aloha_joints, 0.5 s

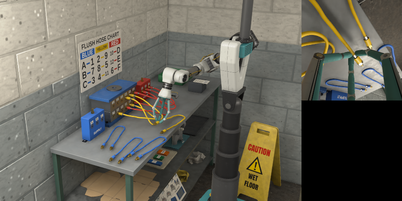R joints 52 28 -86 119 51 -73 -25, 418 102 54, 5 36 -93, -42 85 31, 3, tips 0 -4 197, 11 9 198, -4 1 197. Torso joints 498. Base. Camera -649 1847 1027, 50 -78 -38, -84 -54 1
[0.910, 0.483, -1.504, 2.074, 0.894, -1.266, -0.444, 0.02, 0.000, -0.004, 0.197, 0.011, 0.009, 0.198, -0.004, 0.001, 0.197, 0.498, 0.000, 0.000, 0.000]

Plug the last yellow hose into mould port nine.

[1.085, 0.399, -1.374, 1.986, 1.050, -1.472, -0.203, 0.25, 0.000, 0.023, 0.183, -0.027, -0.016, 0.176, 0.030, -0.017, 0.176, 0.499, 0.000, 0.000, 0.000]
